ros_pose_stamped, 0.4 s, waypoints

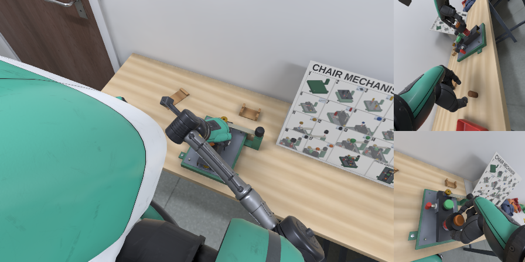R 405 -29 951, 0 1 -100, 87 -50 -1, 30, tips 15 15 124, 16 77 126, 6 45 62, -10 43 56, -22 41 51. L 383 262 910, 34 -1 -94, -47 86 -17, 23, tips 15 -20 124, 15 -73 125, 6 -43 74, -10 -40 66, -22 -39 60. Base. Camera 9 -166 1664, 49 23 -84, 41 -91 -1
right_pose: {position: {x: 0.4049, y: -0.0292, z: 0.9505}, orientation: {x: -0.865, y: -0.501, z: 0.000, w: 0.003}}
right_gripper: {position: 0.0303}
right_thumb: {thumb_x: 0.0147, thumb_y: 0.0153, thumb_z: 0.1244}
right_index: {index_x: 0.0156, index_y: 0.0766, index_z: 0.1257}
right_middle: {middle_x: 0.0063, middle_y: 0.0447, middle_z: 0.0624}
right_ring: {ring_x: -0.0101, ring_y: 0.0425, ring_z: 0.0557}
right_little: {little_x: -0.0218, little_y: 0.0413, little_z: 0.0512}
left_pose: {position: {x: 0.3833, y: 0.2617, z: 0.9103}, orientation: {x: -0.257, y: 0.951, z: -0.047, w: 0.165}}
left_gripper: {position: 0.0228}
left_thumb: {thumb_x: 0.0154, thumb_y: -0.0204, thumb_z: 0.1239}
left_index: {index_x: 0.0155, index_y: -0.0730, index_z: 0.1252}
left_middle: {middle_x: 0.0063, middle_y: -0.0434, middle_z: 0.0741}
left_ring: {ring_x: -0.0099, ring_y: -0.0399, ring_z: 0.0661}
left_little: {little_x: -0.0217, little_y: -0.0391, little_z: 0.0598}
base: {forward: 0.0000, left: 0.0000, turn_left: 0.000}

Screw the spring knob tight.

right_pose: {position: {x: 0.4064, y: -0.0282, z: 0.9509}, orientation: {x: -0.744, y: -0.668, z: 0.000, w: 0.003}}
right_gripper: {position: 0.0388}
right_thumb: {thumb_x: 0.0148, thumb_y: 0.0082, thumb_z: 0.1243}
right_index: {index_x: 0.0155, index_y: 0.0856, index_z: 0.1257}
right_middle: {middle_x: 0.0063, middle_y: 0.0437, middle_z: 0.0654}
right_ring: {ring_x: -0.0101, ring_y: 0.0415, ring_z: 0.0577}
right_little: {little_x: -0.0218, little_y: 0.0403, little_z: 0.0532}
left_pose: {position: {x: 0.3834, y: 0.2618, z: 0.9103}, orientation: {x: -0.257, y: 0.951, z: -0.048, w: 0.165}}
left_gripper: {position: 0.0230}
left_thumb: {thumb_x: 0.0155, thumb_y: -0.0201, thumb_z: 0.1240}
left_index: {index_x: 0.0154, index_y: -0.0732, index_z: 0.1252}
left_middle: {middle_x: 0.0063, middle_y: -0.0434, middle_z: 0.0742}
left_ring: {ring_x: -0.0094, ring_y: -0.0400, ring_z: 0.0658}
left_little: {little_x: -0.0215, little_y: -0.0391, little_z: 0.0599}
base: {forward: 0.0001, left: 0.0001, turn_left: 0.000}
